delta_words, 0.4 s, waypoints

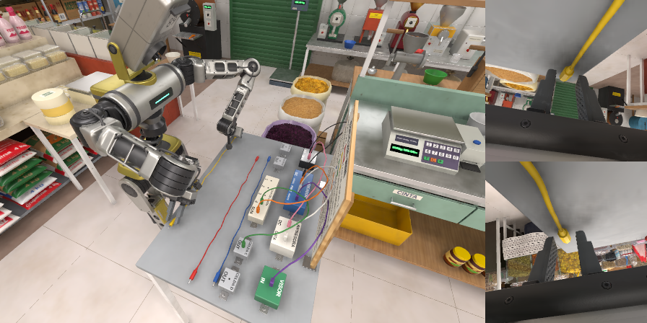R -245 727 454, -28 70 -66, 92 0 -39, 27. L -26 727 982, 21 70 68, -95 -1 31, 27. Base. Camera 747, 1 69 73, 100 -1 0

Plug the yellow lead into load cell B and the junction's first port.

R down 3 L down 3
